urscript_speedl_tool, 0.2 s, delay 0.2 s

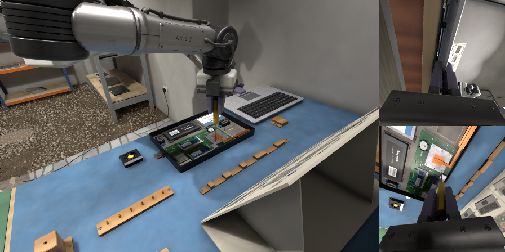R 59 265 505, 0 100 0, 95 0 -33, 16. L 219 394 876, 55 0 -83, 0 -100 0, 5. Base. Camera 406, -4 54 84, 100 7 0

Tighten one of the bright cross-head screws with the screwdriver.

speedl(in_tool([0.001, 0.004, 0.000, -0.02, -0.03, 2.27]), a=5) # right
rq_move(255) # right
speedl(in_tool([0.000, 0.000, 0.000, 0.00, 0.00, 0.00]), a=5) # left
rq_move(255) # left
set_base([0.000, 0.000, 0.00])
